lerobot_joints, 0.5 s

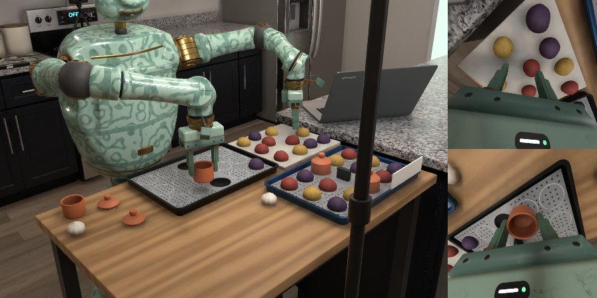R joints 110 13 -108 83 -104 92 -123, 520 -40 82, 0 0 -100, -30 -95 0, 56. L joints 124 74 -123 107 121 -95 100, 447 423 77, 3 2 -100, 66 -75 1, 56. Torso joints 298. Base. Camera 1386 -701 596, -70 60 -39, 66 75 -3
{"right_j1.pos": 110.2, "right_j2.pos": 13.3, "right_j3.pos": -107.6, "right_j4.pos": 83.0, "right_j5.pos": -104.4, "right_j6.pos": 91.9, "right_j7.pos": -123.2, "right_grip.pos": 51, "left_j1.pos": 124.4, "left_j2.pos": 74.5, "left_j3.pos": -122.5, "left_j4.pos": 106.7, "left_j5.pos": 120.9, "left_j6.pos": -95.2, "left_j7.pos": 100.5, "left_grip.pos": 51, "t1.pos": 298.4, "forward.pos": 0.0, "left.pos": 0.0, "turn_left.pos": 0.0}

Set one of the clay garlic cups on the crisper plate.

{"right_j1.pos": 106.3, "right_j2.pos": 2.9, "right_j3.pos": -107.3, "right_j4.pos": 74.5, "right_j5.pos": -104.9, "right_j6.pos": 90.3, "right_j7.pos": -120.0, "right_grip.pos": 47, "left_j1.pos": 123.2, "left_j2.pos": 80.2, "left_j3.pos": -122.5, "left_j4.pos": 100.8, "left_j5.pos": 121.4, "left_j6.pos": -96.6, "left_j7.pos": 99.0, "left_grip.pos": 51, "t1.pos": 298.5, "forward.pos": -0.1, "left.pos": 0.0, "turn_left.pos": 0.0}
